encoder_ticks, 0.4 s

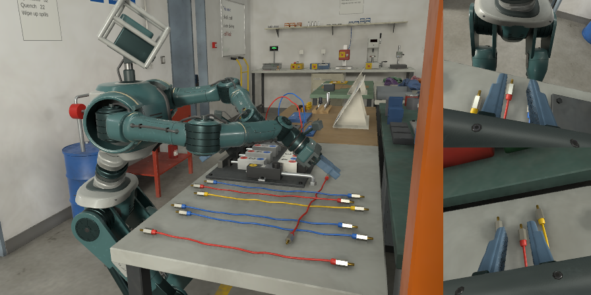R joints 89 28 -95 81 -141 66 78, 691 -167 97, 77 -16 -61, -20 -98 0, 28. L joints 99 -5 -106 73 -31 103 -119, 288 -60 116, -77 18 -61, 23 97 -1, 28. Torso joints 338. Base. Camera 480 -1260 469, -11 96 -26, 99 11 -3
3055,2370,968,2967,439,2802,2936,28,3173,1989,846,2876,1701,3219,697,28,338,0,0,2048

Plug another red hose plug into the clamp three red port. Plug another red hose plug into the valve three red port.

3015,2366,955,2954,398,2775,2966,28,3110,1970,804,2853,1653,3179,659,28,340,0,0,2048
